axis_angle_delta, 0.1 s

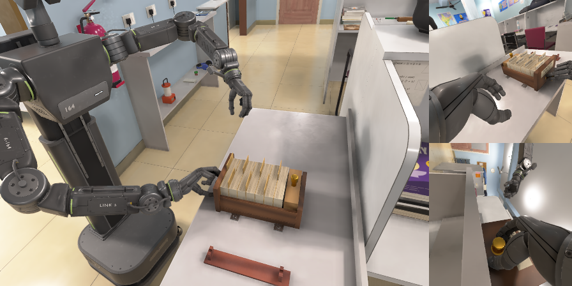R 637 11 27, 79 41 -46, -5 79 61, 40, tips 12 11 105, 20 64 106, 5 64 105, -8 33 55, -18 33 49. L 585 247 140, 2 -43 -90, -99 15 -9, 28, tips 12 -19 104, 20 -59 105, 5 -59 106, -8 -34 55, -17 -32 50. Base. Camera 962 -442 598, -46 66 -59, 85 52 -8

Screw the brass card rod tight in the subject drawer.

right position: -0.1 0.1 0.0; rotation: -0.98 -0.21 0.02 34.0; gripper: 4.3; thumb: 0.1 -0.2 0.0; middle: 0.0 0.0 0.0; ring: -0.1 0.0 0.0; little: 0.0 0.0 0.1
left position: 0.0 0.0 0.0; gripper: 2.8; thumb: 0.0 0.1 0.0; index: 0.0 0.0 0.0; middle: 0.0 0.0 0.0; ring: 0.0 0.0 0.0; little: -0.1 0.0 -0.1
base: 0.0 0.0 0.0
